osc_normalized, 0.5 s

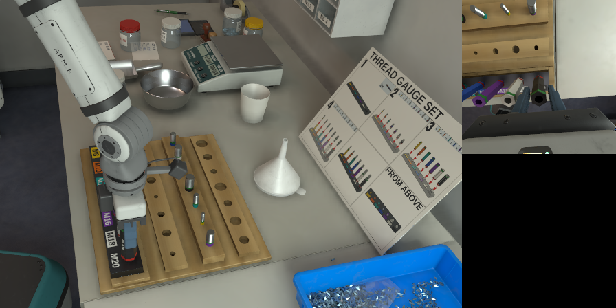R 544 -182 105, 0 0 -100, 37 -93 0, 36. Base. Camera 694 -756 782, 2 77 -63, 99 6 10

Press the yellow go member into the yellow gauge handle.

[0.137, 0.116, 0.238, 0.001, 0.002, -0.014, 0.41, 0.000, 0.000, 0.000]
